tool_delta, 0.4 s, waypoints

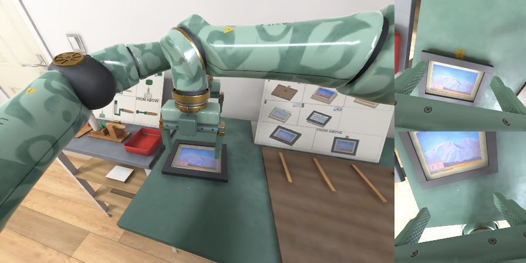R -12 228 239, -1 100 0, 99 0 -15, 110. L 17 229 429, 0 100 1, 99 0 -15, 110. Base. Camera 368, 0 58 81, 100 0 0

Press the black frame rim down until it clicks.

done
